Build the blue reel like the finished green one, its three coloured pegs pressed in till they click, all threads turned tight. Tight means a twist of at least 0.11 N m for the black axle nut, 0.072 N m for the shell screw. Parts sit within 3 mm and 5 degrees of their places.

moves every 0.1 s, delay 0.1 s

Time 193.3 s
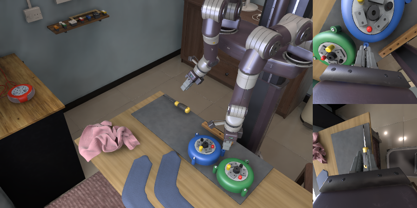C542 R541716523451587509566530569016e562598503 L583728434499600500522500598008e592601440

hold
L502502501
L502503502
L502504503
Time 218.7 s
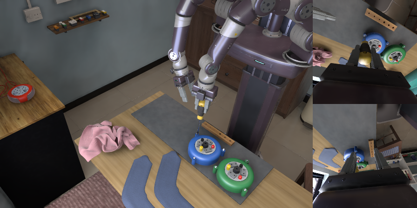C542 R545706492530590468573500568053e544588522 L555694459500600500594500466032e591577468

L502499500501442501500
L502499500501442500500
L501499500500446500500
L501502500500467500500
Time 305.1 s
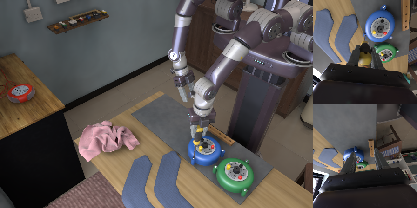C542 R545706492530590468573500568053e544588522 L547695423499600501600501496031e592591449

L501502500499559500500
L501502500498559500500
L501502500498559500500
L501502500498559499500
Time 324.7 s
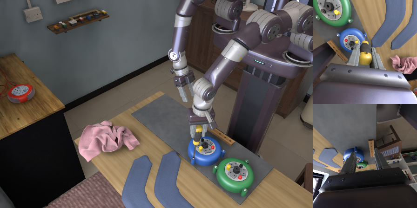C542 R545706492530590468573500568053e544588522 L547695423500600501401500488031e592591449

L503480505502487501500
L505482511503474502500
L507487514504466502500
L507492515506462502500
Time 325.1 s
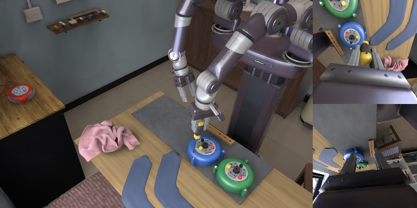C542 R545706492530590468573500568053e544588522 L549688427497600504411499454031e595583451

L506496515507461502500
L507498516507461501500
L508498516508460500500
L508498516509460499500
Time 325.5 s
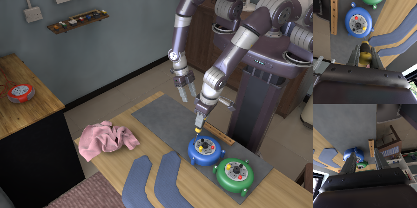C542 R545706492531590468573500568053e544588522 L551687434491599510454505411031e598579452

L507498516509461499500
L507499517509461498500
L508500517510461498500
L508500517511461497500
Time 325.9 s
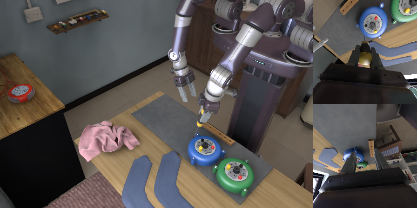C542 R545706492530590468573500568053e544588522 L554686440486598515506516401031e600576453

L508500517511462496500
L508500518511462496500
L508501518512462496500
L508500518513462495500
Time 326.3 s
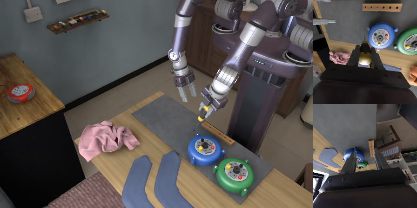C542 R545706492530590468573500568053e544588522 L557687449480595522567530432031e602574455

L509501518513463494500
L509501519514463494500
L509501519514463494500
R502498500 L509501520515464493500
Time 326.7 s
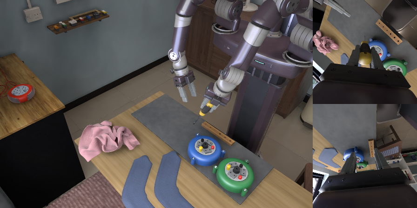C542 R545706492530590468573500568053e544588522 L560688457474593528594530487031e603572457

R506492497 L510501521515464492500
R512485492 L511501522515464491500
R519476487 L511501524516466491500
R524469484 L512501525515469492500
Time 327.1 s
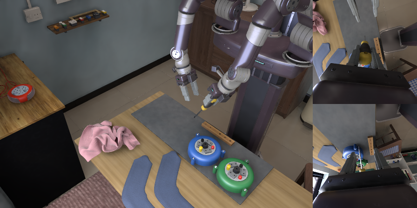C542 R549701489530590468573500568053e546585521 L564689466470590533591516539031e604572458

R525468483 L512500523511477494500
R523470484 L510500520507486496500
R518476488 L506500511504493498500
R512483492 L502499504
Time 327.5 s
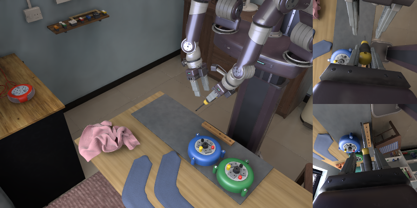C542 R559688482530590467574500568053e557573520 L568689475467587536575501566031e605572462

R506491495
hold
L501499500
hold
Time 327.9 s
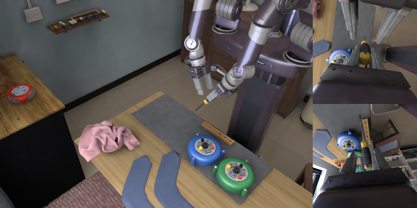C542 R561685480530590468574500568053e561569520 L568689475467587536574501567031e605572462

R502501501
R504507499
R505514497
R506517496
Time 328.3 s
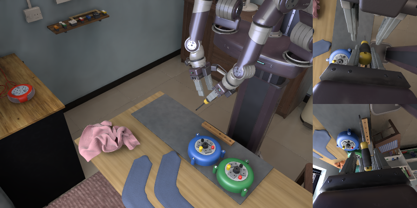C542 R562687480531590468573500568053e560571519 L568689475467587536575501567031e605572462

R507518495
R507515495
R506512496
R503507498
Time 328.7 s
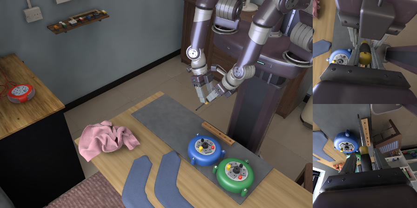C542 R564696477531590468573499568053e561579515 L568689475467587536575501567031e605572462

hold
hold
hold
R501499501500500500463
hold
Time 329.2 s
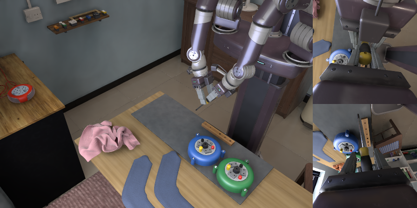C542 R565696477531590467573500568053e561579515 L568689475467587536575501567031e605572462

hold
hold
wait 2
L501499501500500500521
hold
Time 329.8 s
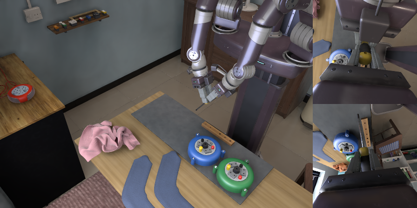C542 R565696477531590468573500568029e561579514 L568689475467587536575501567034e605572462

hold
R501499500
L503494498
L507483493
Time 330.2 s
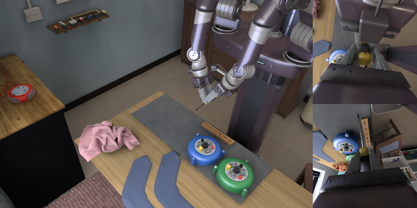C542 R565696477531590468573500568029e561579514 L568689475467587536575501567052e605572462

L511473489
L514466487
L520469484
L528478480500500500500
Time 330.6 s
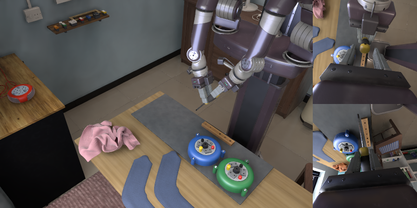C542 R565696477531589467573500568029e561579514 L575675469466587536574501567052e615560460

R498503505504499500500 L537494476
R494511514513498500500 L545511473
R489518524522497500500 L548523472
R484523532529495501500 L547528475
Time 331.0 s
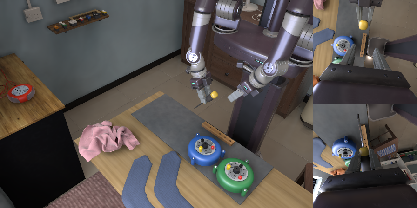C542 R562701483532594485571487569029e555581508 L593678457466587536574501567052e625561450

R479527540533494505500 L545529477
R472531547533494514500 L544529478
R467532548527494523500 L540525482
R467531542516494529500 L530517488
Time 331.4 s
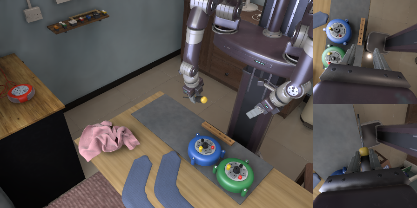C542 R550715501514594531571468563029e550592496 L611690447465586537574501567052e635571435

R470530536508494531500 L520511492
R473532530503494529500 L511506496
R475536526501494525500
R482532519499496517500e516541520 Le499500499
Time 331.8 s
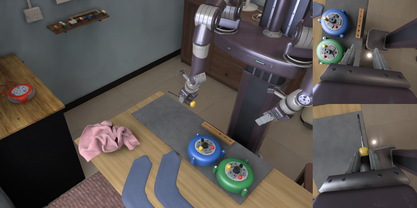C542 R538730515474589538574493567029e556610498 L617693445466587536574501567052e639574432

R490524512499498509500
R496513507500499504500
hold
hold
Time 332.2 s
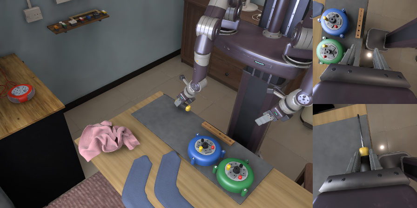C542 R535737518466586537573499569029e559618502 L616693445466587536574501567052e639574432

hold
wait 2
R500500502
R499500502
hold
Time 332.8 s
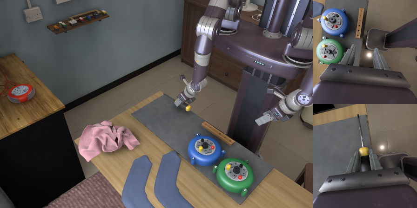C542 R535737518466586537573499569029e558618502 L616693445466587536574501567052e639574432

hold
hold
R501501501
R501503502
R501504502
